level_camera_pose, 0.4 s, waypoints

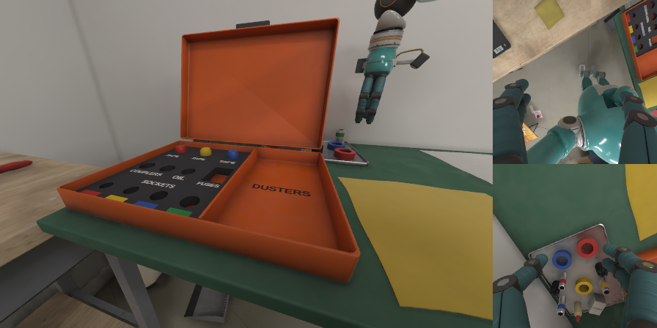R 321 50 458, 1 100 0, -59 1 -81, 80, tips 0 -49 146, 12 48 147, -12 48 147. L -295 -282 -119, 0 100 0, 73 0 68, 126, tips 0 75 145, 12 -74 147, -12 -74 147. Base. Head -43 23. Camera 1071, 0 39 92, 100 0 0
R580512364501600500441501419080t500500500i500500500m500500500 L426430220500600500573500568126t500500500i500500500m500500500 B500500500 E500500

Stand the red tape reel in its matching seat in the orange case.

R577517364501600501433501426069t500505500i500495500m500495500
